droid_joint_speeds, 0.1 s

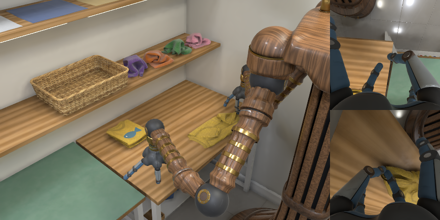R joints -47 30 93 102 -24 -104 -138, 537 -377 31, 0 14 -99, 3 99 14, 0, tips 0 -9 179, 116 0 177, 0 9 180, -115 0 177. L joints -77 -51 72 121 48 -96 -18, 441 455 119, 0 0 -100, -77 63 0, 26, tips 0 23 179, 146 0 157, 0 -23 179, -146 0 158. Torso joints 460. Base. Camera -354 1166 1196, 60 -58 -55, -71 -70 -3

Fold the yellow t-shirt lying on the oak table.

[0.01, 0.04, -0.08, 0.09, -0.05, -0.11, 0.02, 1.00, 0.000, 0.000, 0.000, 0.000, 0.000, 0.000, 0.000, 0.000, 0.000, 0.000, 0.000, 0.000, 0.00, 0.00, 0.00, 0.00, 0.00, 0.00, 0.00, 0.87, 0.000, 0.000, 0.000, 0.000, 0.000, 0.000, 0.000, 0.000, 0.000, 0.000, 0.000, 0.000, 0.001, 0.000, 0.000, 0.00]
